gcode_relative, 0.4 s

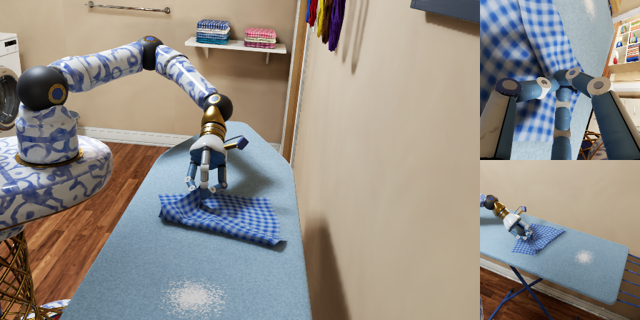R 237 -398 914, -63 -58 -52, -78 47 43, 0, tips 0 -8 141, 9 -5 143, 2 3 142. Camera -279 -1064 1358, 63 67 -39, 75 -66 7

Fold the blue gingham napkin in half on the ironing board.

G91 G1 X-13.8 Y20.4 Z-9.1 A6.9 B-7.7 C3.6 S24.0
